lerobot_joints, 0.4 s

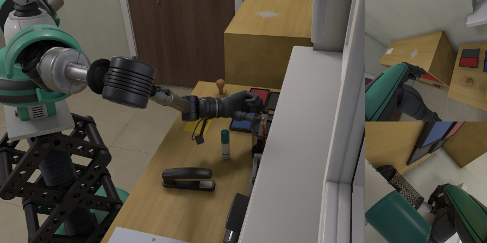R joints -55 116 24 113 -18 -64 32, 570 -429 126, 59 -81 0, 79 57 -24, 23, tips 17 21 106, 17 74 108, 6 44 74, -10 40 66, -21 39 59. L joints 120 21 -79 95 77 -97 71, 499 -15 375, 0 0 -100, -100 0 0, 96, tips 15 12 123, 21 -106 124, 4 -106 125, -13 -107 122, -28 -104 102. Torso joints 234. Camera 37 -1143 775, 29 75 -59, 90 -42 -9
{"right_j1.pos": -55.3, "right_j2.pos": 116.2, "right_j3.pos": 24.1, "right_j4.pos": 113.5, "right_j5.pos": -18.3, "right_j6.pos": -64.4, "right_j7.pos": 32.1, "right_grip.pos": 24, "right_thumb_x.pos": 16.8, "right_thumb_y.pos": 20.6, "right_thumb_z.pos": 106.4, "right_index_x.pos": 16.9, "right_index_y.pos": 73.7, "right_index_z.pos": 107.6, "right_middle_x.pos": 6.2, "right_middle_y.pos": 43.5, "right_middle_z.pos": 73.7, "right_ring_x.pos": -9.7, "right_ring_y.pos": 40.3, "right_ring_z.pos": 65.6, "right_little_x.pos": -21.4, "right_little_y.pos": 38.6, "right_little_z.pos": 58.5, "left_j1.pos": 120.1, "left_j2.pos": 21.3, "left_j3.pos": -78.5, "left_j4.pos": 94.5, "left_j5.pos": 76.8, "left_j6.pos": -97.0, "left_j7.pos": 71.2, "left_grip.pos": 100, "left_thumb_x.pos": 15.1, "left_thumb_y.pos": 12.0, "left_thumb_z.pos": 123.1, "left_index_x.pos": 21.1, "left_index_y.pos": -105.7, "left_index_z.pos": 124.2, "left_middle_x.pos": 4.0, "left_middle_y.pos": -106.2, "left_middle_z.pos": 125.3, "left_ring_x.pos": -12.5, "left_ring_y.pos": -106.9, "left_ring_z.pos": 121.6, "left_little_x.pos": -28.1, "left_little_y.pos": -104.4, "left_little_z.pos": 102.2, "t1.pos": 233.9}

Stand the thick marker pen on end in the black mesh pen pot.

{"right_j1.pos": -54.0, "right_j2.pos": 115.9, "right_j3.pos": 24.1, "right_j4.pos": 117.2, "right_j5.pos": -16.9, "right_j6.pos": -67.0, "right_j7.pos": 29.9, "right_grip.pos": 24, "right_thumb_x.pos": 16.8, "right_thumb_y.pos": 20.5, "right_thumb_z.pos": 106.4, "right_index_x.pos": 17.0, "right_index_y.pos": 73.8, "right_index_z.pos": 107.6, "right_middle_x.pos": 6.2, "right_middle_y.pos": 43.6, "right_middle_z.pos": 73.8, "right_ring_x.pos": -9.8, "right_ring_y.pos": 40.7, "right_ring_z.pos": 65.5, "right_little_x.pos": -21.3, "right_little_y.pos": 38.6, "right_little_z.pos": 59.2, "left_j1.pos": 120.1, "left_j2.pos": 21.3, "left_j3.pos": -78.5, "left_j4.pos": 94.6, "left_j5.pos": 76.8, "left_j6.pos": -97.0, "left_j7.pos": 71.2, "left_grip.pos": 100, "left_thumb_x.pos": 15.1, "left_thumb_y.pos": 12.0, "left_thumb_z.pos": 123.1, "left_index_x.pos": 21.1, "left_index_y.pos": -105.7, "left_index_z.pos": 124.2, "left_middle_x.pos": 4.0, "left_middle_y.pos": -106.2, "left_middle_z.pos": 125.3, "left_ring_x.pos": -12.5, "left_ring_y.pos": -106.9, "left_ring_z.pos": 121.6, "left_little_x.pos": -28.1, "left_little_y.pos": -104.4, "left_little_z.pos": 102.2, "t1.pos": 233.9}
